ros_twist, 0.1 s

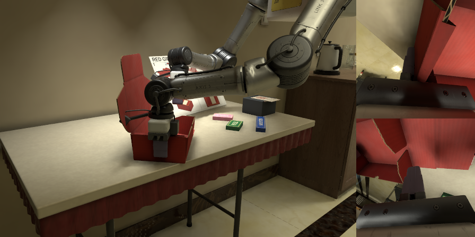R 463 -37 115, 10 37 -92, -27 -88 -38, 0. L 552 252 32, 0 0 -100, -29 -96 0, 9. Base. Camera 621 1006 338, -15 -95 -27, -99 15 1

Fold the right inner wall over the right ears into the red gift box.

right_twist: {linear: {x: -0.077, y: -0.097, z: -0.029}, angular: {x: 0.43, y: -0.30, z: -0.46}}
right_gripper: {position: 0.000}
left_twist: {linear: {x: 0.000, y: 0.000, z: 0.000}, angular: {x: 0.00, y: 0.00, z: 0.00}}
left_gripper: {position: 0.000}
cmd_vel: {linear: {x: 0.000, y: 0.000}, angular: {z: 0.00}}
